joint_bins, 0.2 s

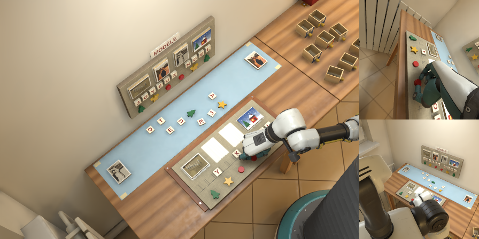R joints -12 13 123 8 -72 6, 377 -277 17, 0 -2 -100, 100 1 0, 7, tips 18 31 106, 18 63 108, 7 44 66, -10 41 59, -21 41 53. Torso joints 370. Base. Camera 623 213 1298, -2 -48 -88, -98 19 -8

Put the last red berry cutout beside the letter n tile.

128 128 128 128 128 128 9 128 127 128 128 128 128 128 128 129 128 128 128 128 128 128 128 128 128 128
